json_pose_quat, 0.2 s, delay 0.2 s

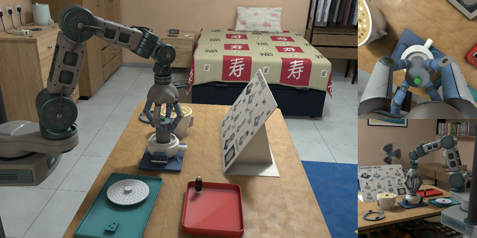R 546 97 138, 0 0 -100, -36 -93 0, 49, tips 0 -34 157, 34 0 157, 0 34 157, -34 0 157. Base. Camera 554 -1037 675, 4 91 -41, 100 -4 1
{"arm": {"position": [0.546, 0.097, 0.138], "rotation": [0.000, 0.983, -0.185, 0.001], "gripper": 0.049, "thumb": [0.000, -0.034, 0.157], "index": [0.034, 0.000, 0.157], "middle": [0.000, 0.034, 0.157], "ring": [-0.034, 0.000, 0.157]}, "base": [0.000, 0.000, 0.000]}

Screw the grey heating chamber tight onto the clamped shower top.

{"arm": {"position": [0.547, 0.096, 0.138], "rotation": [0.000, 0.999, 0.033, 0.001], "gripper": 0.068, "thumb": [0.000, -0.045, 0.157], "index": [0.043, 0.000, 0.157], "middle": [0.000, 0.043, 0.157], "ring": [-0.043, 0.000, 0.157]}}
